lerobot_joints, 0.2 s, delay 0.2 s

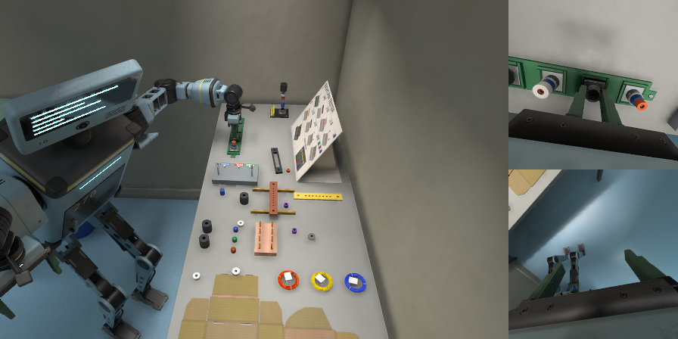R joints 33 116 23 125 126 -94 41, 341 -364 278, 0 0 -100, 0 -100 0, 110. L joints 142 114 -109 100 82 -92 9, 267 667 40, 0 0 -100, 37 -93 0, 25. Torso joints 358. Base. Camera 968 -504 983, -35 68 -65, 89 45 0
{"right_j1.pos": 33.1, "right_j2.pos": 116.4, "right_j3.pos": 22.7, "right_j4.pos": 124.8, "right_j5.pos": 125.9, "right_j6.pos": -93.7, "right_j7.pos": 40.7, "right_grip.pos": 100, "left_j1.pos": 142.1, "left_j2.pos": 113.8, "left_j3.pos": -108.9, "left_j4.pos": 99.5, "left_j5.pos": 81.6, "left_j6.pos": -92.4, "left_j7.pos": 8.5, "left_grip.pos": 23, "t1.pos": 358.0, "forward.pos": 0.0, "left.pos": 0.0, "turn_left.pos": 0.0}

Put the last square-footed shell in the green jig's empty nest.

{"right_j1.pos": 33.1, "right_j2.pos": 116.4, "right_j3.pos": 22.7, "right_j4.pos": 124.8, "right_j5.pos": 125.9, "right_j6.pos": -93.6, "right_j7.pos": 40.7, "right_grip.pos": 100, "left_j1.pos": 141.5, "left_j2.pos": 114.1, "left_j3.pos": -110.4, "left_j4.pos": 99.6, "left_j5.pos": 81.2, "left_j6.pos": -90.0, "left_j7.pos": 8.6, "left_grip.pos": 19, "t1.pos": 358.0, "forward.pos": 0.2, "left.pos": 0.0, "turn_left.pos": 0.0}
